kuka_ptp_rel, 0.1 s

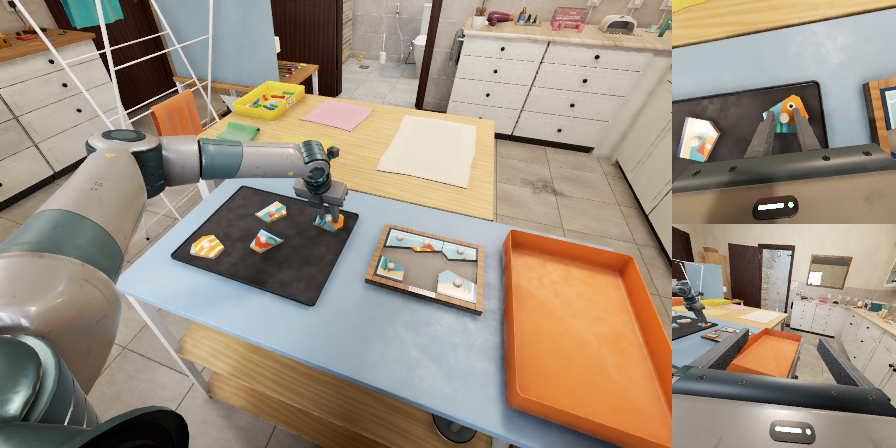R joints -44 24 66 141 112 -48 138, 339 -449 272, 93 36 -7, 36 -93 -3, 128. L joints 79 48 -96 87 -114 61 52, 740 357 30, 36 3 -93, 9 -100 0, 33. Torso joints 706. Base. Head 26 43. Camera 128 36 637, 66 32 -68, 44 -90 0

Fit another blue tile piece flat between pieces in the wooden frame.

L: PTP_REL {A1 0.00, A2 -0.05, A3 0.01, A4 0.06, A5 -0.05, A6 0.06, A7 0.11}
L: GRIP(0.0)
